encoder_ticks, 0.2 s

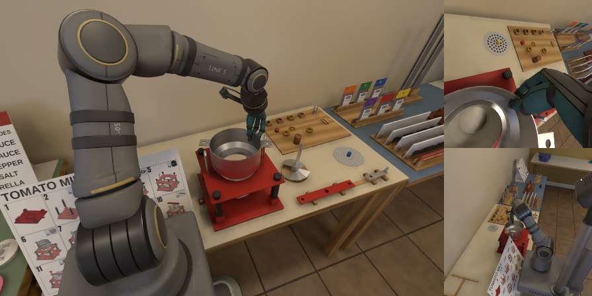R joints 1 36 -62 104 41 47 -18, 341 -327 981, -17 32 -93, 45 -82 -37, 0, tips 13 35 104, 16 44 102, 1 46 104. Torso joints 591. Base. Camera -119 -112 1409, 71 -18 -68, -30 -95 -6
2059,2453,1346,3232,2512,2586,1849,0,13,35,104,16,44,102,1,46,104,591,0,0,2048

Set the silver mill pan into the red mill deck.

2047,2437,1322,3208,2484,2629,1870,0,16,63,89,16,29,93,5,32,96,591,0,0,2048
